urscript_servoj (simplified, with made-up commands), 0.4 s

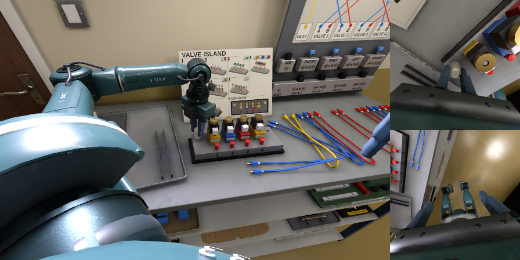R joints 126 25 -89 103 -55 98 -99, 348 -51 1206, 0 0 -100, 0 -100 0, 110. L joints 81 76 -80 109 -92 92 -148, 407 376 979, 0 0 -100, -3 -100 0, 24. Torso joints 416. Base. Head 46 40. Camera 88 61 1354, 54 55 -64, 72 -70 0
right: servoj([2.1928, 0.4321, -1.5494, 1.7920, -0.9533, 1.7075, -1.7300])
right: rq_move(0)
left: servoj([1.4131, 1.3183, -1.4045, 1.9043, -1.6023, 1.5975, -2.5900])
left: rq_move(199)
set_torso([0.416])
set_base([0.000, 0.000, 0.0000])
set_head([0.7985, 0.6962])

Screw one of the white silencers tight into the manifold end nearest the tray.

left: servoj([1.4006, 1.3191, -1.3961, 1.9091, -1.6072, 1.5952, -2.8932])
left: rq_move(255)
set_base([0.000, 0.000, -0.0001])
set_head([0.7965, 0.6962])
